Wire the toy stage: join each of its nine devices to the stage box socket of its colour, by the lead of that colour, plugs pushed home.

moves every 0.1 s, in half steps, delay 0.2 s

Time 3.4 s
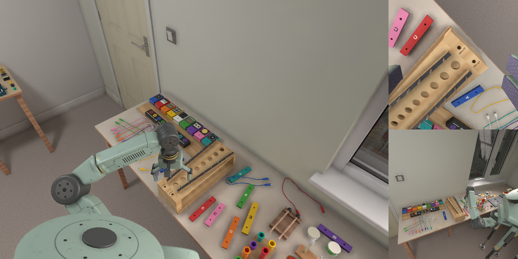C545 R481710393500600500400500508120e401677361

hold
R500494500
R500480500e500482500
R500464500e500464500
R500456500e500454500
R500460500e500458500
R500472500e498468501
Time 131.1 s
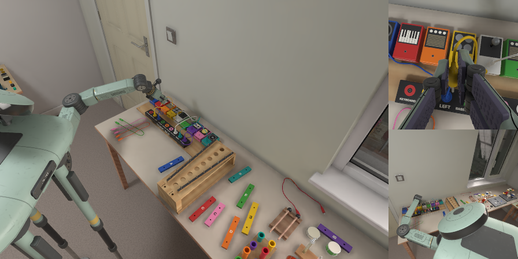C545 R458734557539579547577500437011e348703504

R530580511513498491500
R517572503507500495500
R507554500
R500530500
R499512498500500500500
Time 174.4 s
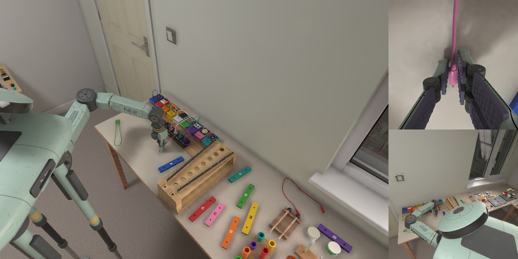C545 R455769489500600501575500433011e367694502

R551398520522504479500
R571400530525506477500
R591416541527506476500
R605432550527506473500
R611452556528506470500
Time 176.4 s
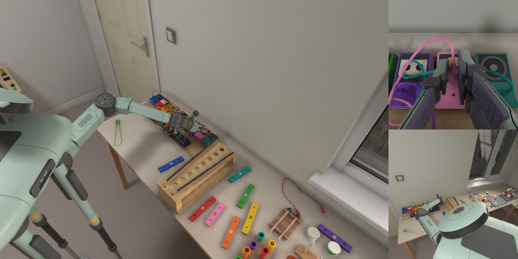C545 R515754512556567549566500425011e393695494

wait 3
R494502492
R488504487
R490506490
R496510498
R500514500
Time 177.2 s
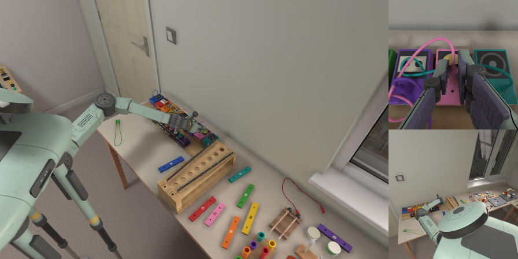C545 R514755511556567549566500425011e392695494

R500516500
R499512498
R498510497
R494506495498500501500
R489506491496500505500
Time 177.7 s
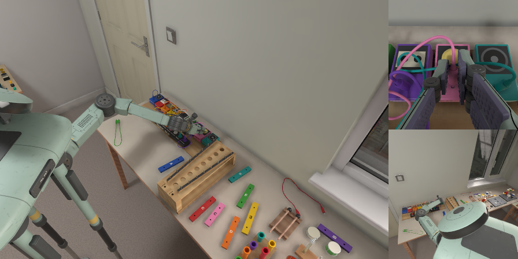C545 R513757510556567549566500425011e392696494

R486506488493500507500
R486506488493500510500
R490510490493500510500
R493512493493500510500
R494514495
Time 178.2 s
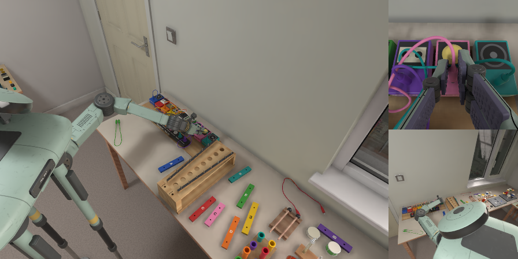C545 R511756509555569548566500425012e391695495

R498520497
R499528498498500501500
R499536498
R500538500
R500544500
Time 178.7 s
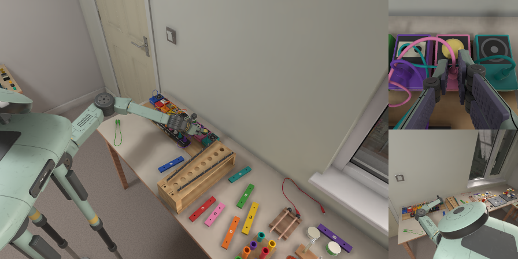C545 R511757508552571547566500425011e391695494

hold
hold
R500524500
R500514500
R500508500
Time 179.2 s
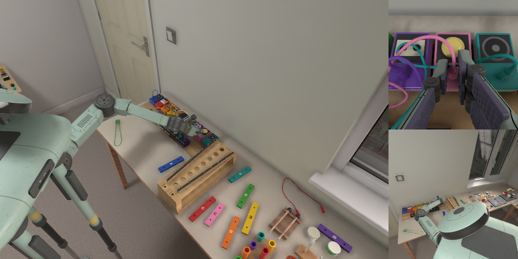C545 R511759508554570547566500425011e391697495

R500504497498500504511
hold
R502502499
R500498503498500501500
R500498500
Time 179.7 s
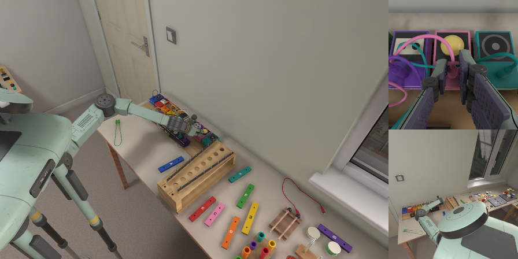C545 R511760508552572546566500425017e392696494

R500500500
hold
hold
R491482494500500500497
R480460490500502500500
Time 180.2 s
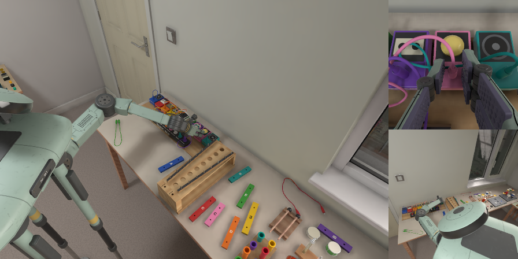C545 R511759508552572546566500425022e392696494

R465434488497510502500e457450509
R451422491495522506500
R438422503493532510500
R426436516492540513500
R404458532492548516500
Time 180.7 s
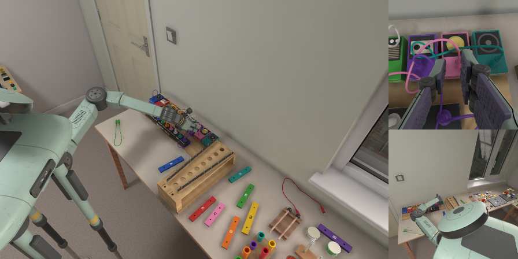C545 R502745506554575539558500418019e383688496

R383474539491554519500
R371486546492556520500
R369494544495558521500
R368500546496558522500
R365504548499558523500
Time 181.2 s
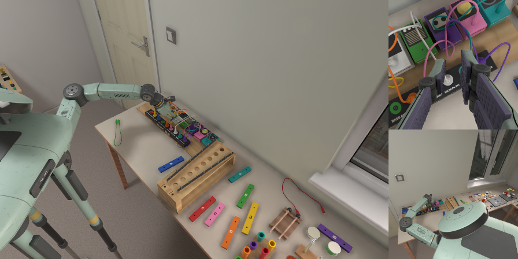C545 R475737514553584510518501402019e355686501

R368506546501556522500
R365508548504558522500
R369510547505556521500
R369512547507556520500
R368514546510556520500
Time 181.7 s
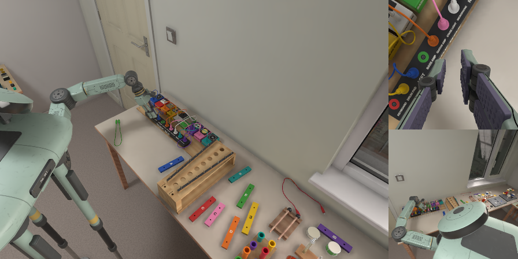C545 R440737526535593489467501406019e336692501

R368518546511556519500
R369522547513556518500
R366530549514558517500
R372538548516556516500
R378544546517554513500
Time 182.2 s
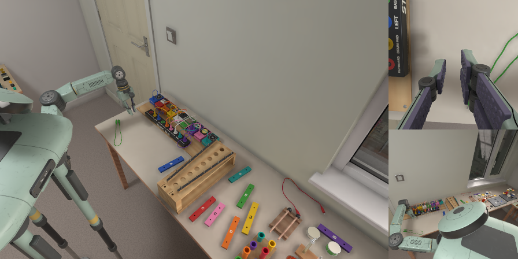C545 R406742539513598487425501434019e324694499

R391552541517550510500
R410556535516544508500
R436554524512534506500
R459546515508522504500
R482526506504510502500
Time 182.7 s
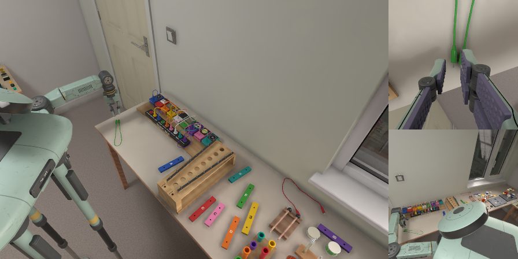C545 R378754549501600498404500472019e309698493

R494508502
hold
hold
hold
R501508484
R504518468500502500500
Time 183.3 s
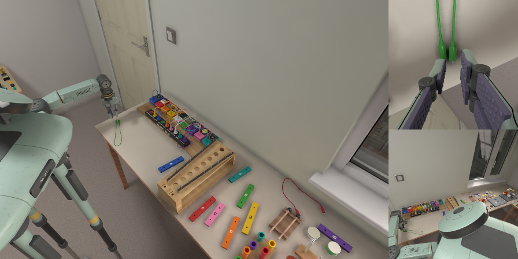C545 R374759550500600500402500479019e306700491

R504532460
R505540462499502498500
R503544473499502498500
R501542484
R501534494
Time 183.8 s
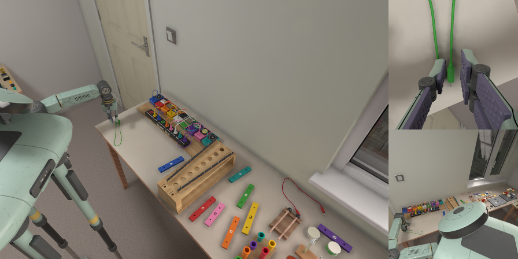C545 R375766542500600500402500480019e302703489

R501526502
R504514512
R504506522
R501500526
R496500525
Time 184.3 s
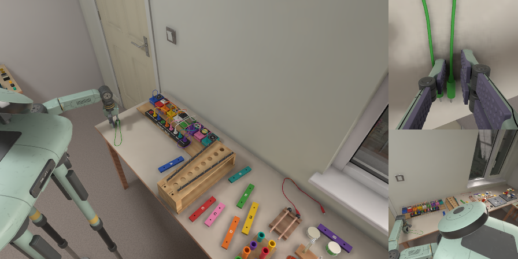C545 R376773543500600500402500481019e302707489

R496500515
R499500506
hold
R500500500500500500487
hold
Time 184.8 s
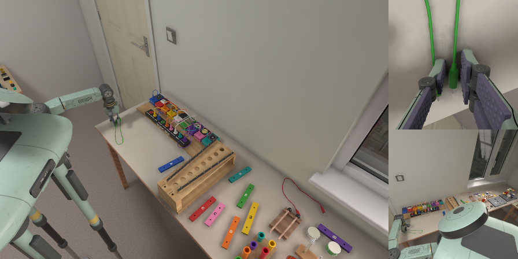C545 R375773547500600500402500481019e304707491

hold
hold
hold
hold
hold
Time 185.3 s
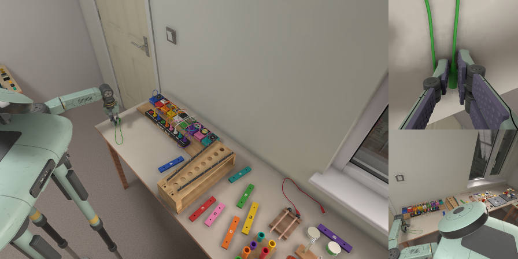C545 R375773547500600500402500481011e304707491

hold
R504478499500496500500
R510456500497488500500
R526434501490472497500
R544422503483456493500
R568416503477442489500
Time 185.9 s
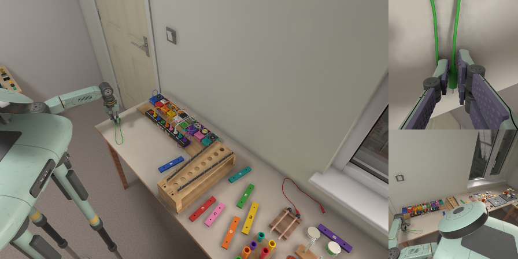C545 R376768547500600499403500477011e305705491

R584422501476436487500
R602434501477432485500
R608450504482432481500
R612462506484430477500
R610470505487430475500
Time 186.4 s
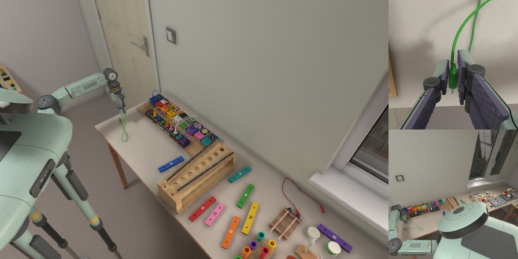C545 R394749547514598484426500433011e318699497

R607478505489430474500
R607480505492430471500
R604484504496432471500
R602488501501430470500
R598494496506428471500
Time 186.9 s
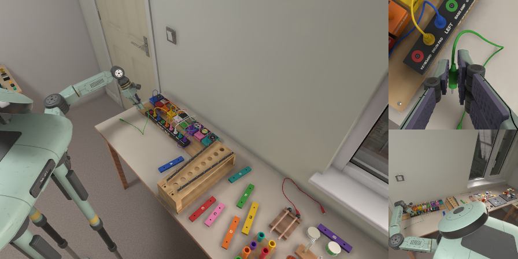C545 R423741549543590491481499402011e326700500

R593500492509430471500e500478497
R581514486510436473500e513478501
R569530480511440475500e525502507
R554546479510450480500e528532512
R539564482511460485500
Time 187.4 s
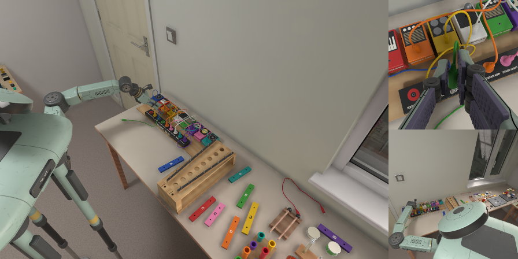C545 R448740548559576527541500409011e327696500

R522564489509476491500
R510552493
R502532496
hold
R500504500
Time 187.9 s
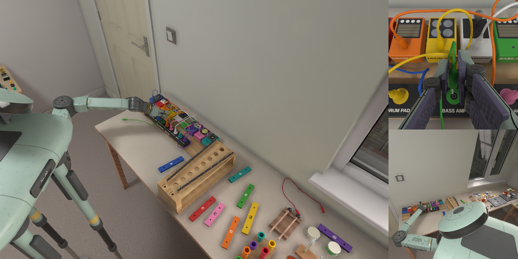C545 R457754544556567549566500425011e333706502

hold
hold
hold
R500508500
R502518499
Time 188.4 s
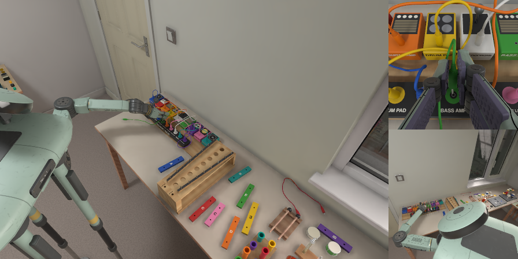C545 R457756544556567549566500425011e333707503

R502522499499500498500
R499516498
R496508498
R494504495
R489500491
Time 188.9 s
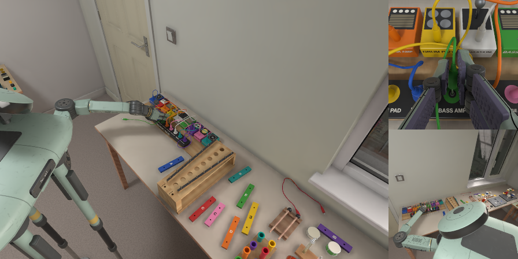C545 R457759544556567549566500425011e333709503

R482498486496500505500
R480500482493500507500
R480502482493498510500
R483508487491498511500
R487510489490500510500
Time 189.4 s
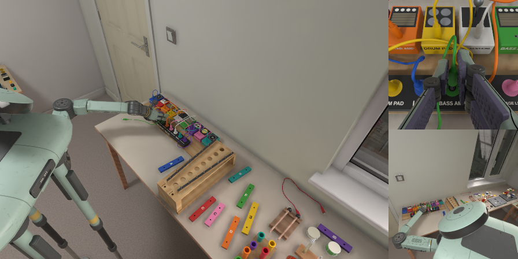C545 R455758542556567549566500425011e331708502

R492514496495500506500
R496518498
R497526500e506504501
R497532500498500501500e506508501
R498538501
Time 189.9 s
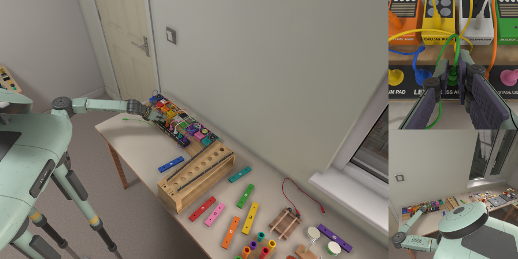C545 R453758540553571546566500425011e331706502

R498542501
R498542501
R498540501
hold
hold
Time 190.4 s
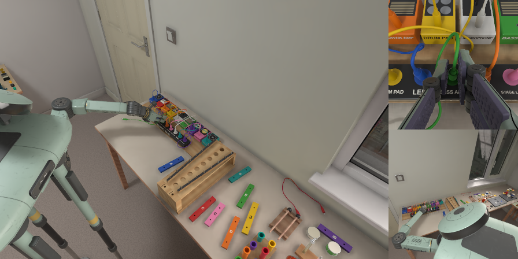C545 R453760540554570547566500425011e331707502

R499522498
R500514500
R500508500
R499504498498500504511
R499502498
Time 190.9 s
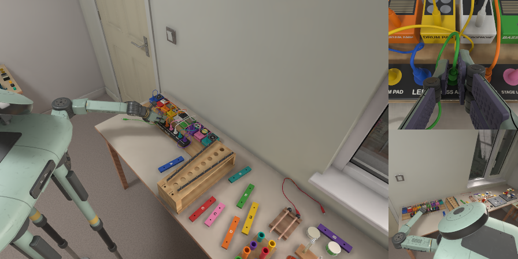C545 R453760540553571547566500425011e331707502

R499502498498500501500
hold
R500500500
hold
hold
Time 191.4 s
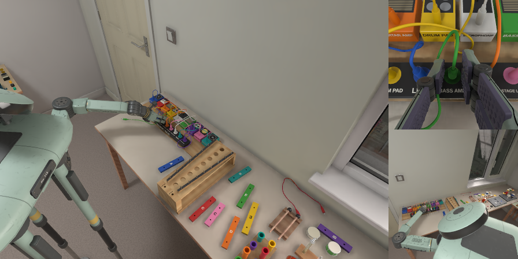C545 R453760540552572546566500425022e331707502

R492482496
R482460488
R466436487496508505500
R453424492489516513500
R431418507484528522500
R412420521482538530500
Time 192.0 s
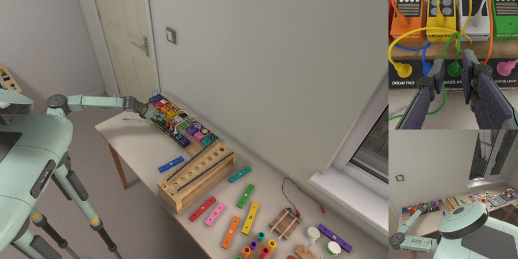C545 R448751538552574543563500423022e328701501

R394446531482544533500
R380474539481546536500
R374502541484546536500
R374520544488546538500
R377544541492544540500
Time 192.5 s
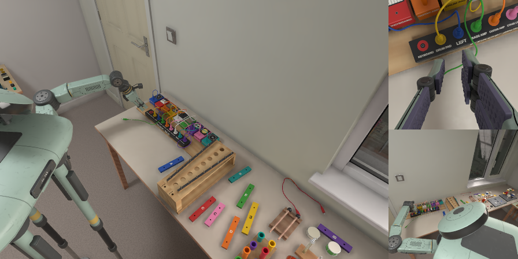C545 R422737545539591514533501406022e318690496

R386560540495544541500
R401574534498542538500
R425574526499534533500
R447566518500524524500
R463552514502516516500
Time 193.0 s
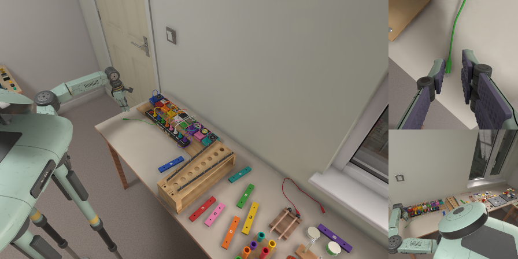C545 R394750554510600500495500400022e319692496

R480528507503508508500
R494510502
hold
hold
R510512500
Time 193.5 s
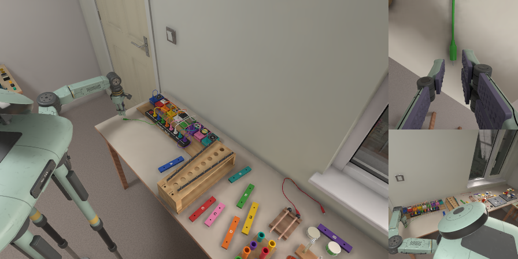C545 R387759557500600500485500401022e319695497

R519526499
R520538498498498501500
R513542498
R507542500500498500500
R504538499
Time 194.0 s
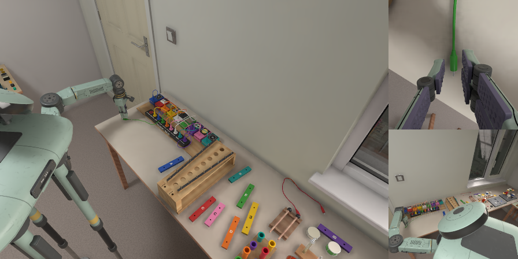C545 R391765556500600500486500401022e321697498

R502528499
R500520500
R500510500
R500504500
hold
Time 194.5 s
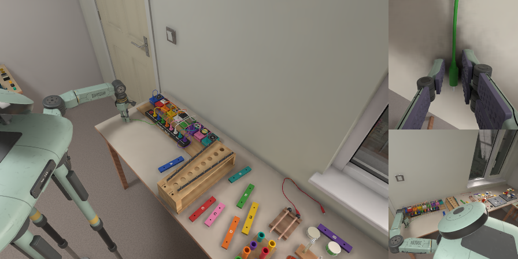C545 R391773556500600500486500401022e322701499

R498500501500500500485
R500500500
hold
hold
hold
hold
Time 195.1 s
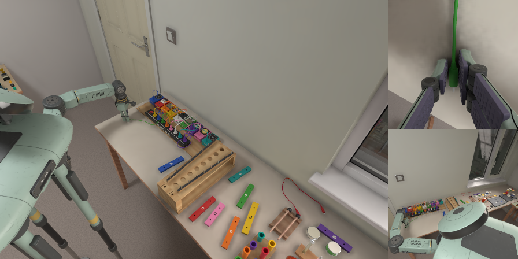C545 R391773556500600500486500401012e322702499

hold
hold
R503478500500498500500
R506454501499496496500
R516426501500490490500
R529410499498484484500
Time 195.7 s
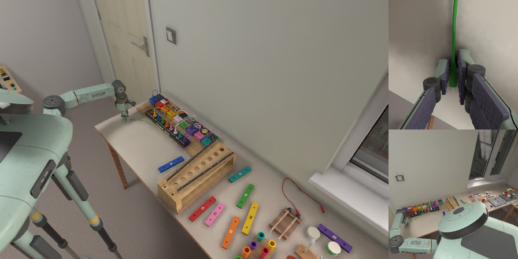C545 R392771556500600500487500401011e322701499

R551404496498480480500
R573406492498476477500
R598420489501474474500
R614440487501474474500
R620460485504474475500
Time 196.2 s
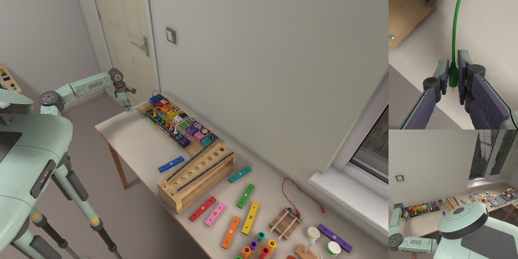C545 R402749555514599500502500400011e323693498

R624468485506474474500
R623474483506474474500
R625480482507474475500
R625484482509474474500
R622488481510476476500
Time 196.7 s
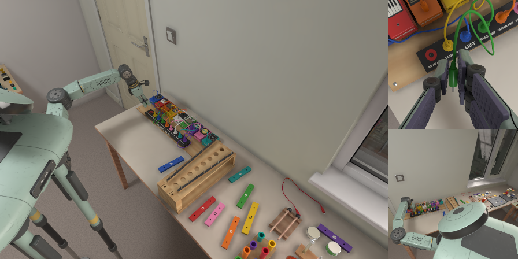C545 R433737552535593509525500403011e334691501

R625490479511476475500e557502508
R624496478513474476500
R625502475514472475500
R618510472515474477500
R603528468515476480500
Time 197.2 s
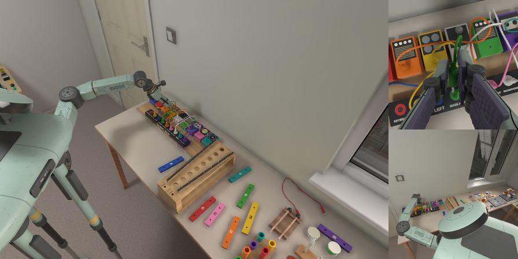C545 R466734546550583526547499412011e349690502

R582548471514478482500
R555568478512484486500
R534578483509490491500
R516572491505494494500
R507554495
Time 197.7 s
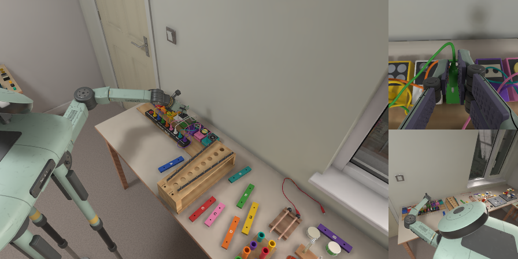C545 R490743539555569546564500423011e366692502

R502526499500500500500
R499512498
hold
hold
R500510500
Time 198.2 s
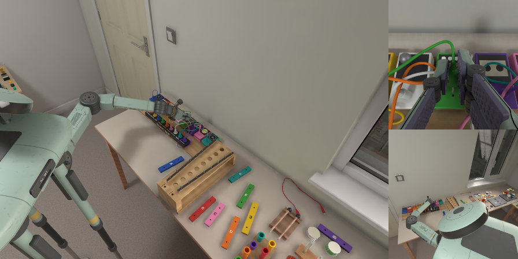C545 R492754538556567549566500425011e369699502

R499520498
R499522498
R499518498
R498510497
R495506496
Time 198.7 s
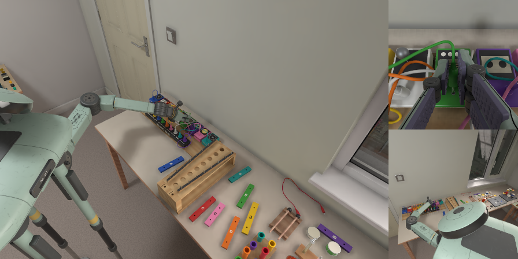C545 R492757538556567549566500425011e369701503

R490500493
R483498487498500504500
R480498485493500507500
R481502484493500510500
R485506489493498510500
